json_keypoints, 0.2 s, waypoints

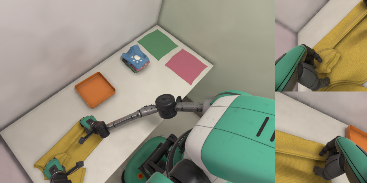R 530 225 21, 9 24 -97, 99 -9 7, 18, tips 15 24 124, 15 70 125, 6 43 74, -10 40 66, -21 39 59. L 460 437 23, 6 6 -100, -100 0 -6, 29, tips 15 -16 124, 15 -78 125, 7 -43 74, -10 -40 66, -21 -39 59. Base. Camera 204 251 992, 26 -39 -88, -72 -69 10
{"right": {"points": [519.1, 195.6, 136.5, 510.8, 226.5, 19.3, 548.5, 223.0, 21.9], "thumb": [14.9, 23.8, 124.3], "index": [15.0, 70.1, 125.4], "middle": [6.3, 43.3, 74.0], "ring": [-9.7, 40.0, 66.1], "little": [-21.2, 38.9, 59.5]}, "left": {"points": [452.6, 429.8, 142.3, 435.3, 437.3, 21.3, 484.3, 437.0, 24.2], "thumb": [15.0, -16.3, 124.4], "index": [15.0, -77.5, 125.2], "middle": [6.5, -43.2, 74.2], "ring": [-9.8, -39.9, 65.9], "little": [-21.4, -38.9, 59.1]}, "base": [0.0, 0.0, 0.000]}

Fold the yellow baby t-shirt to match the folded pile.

{"right": {"points": [519.2, 195.7, 134.4, 511.2, 226.6, 17.3, 548.4, 223.2, 19.8], "thumb": [14.9, 23.9, 125.1], "index": [14.4, 69.7, 125.3], "middle": [6.3, 43.3, 73.8], "ring": [-9.8, 40.1, 65.6], "little": [-21.1, 39.4, 59.5]}, "left": {"points": [452.8, 430.0, 140.9, 435.3, 437.4, 19.9, 484.6, 437.2, 22.8], "thumb": [15.1, -15.5, 124.4], "index": [15.0, -77.4, 125.2], "middle": [6.5, -43.2, 74.3], "little": [-20.8, -39.7, 58.5]}}
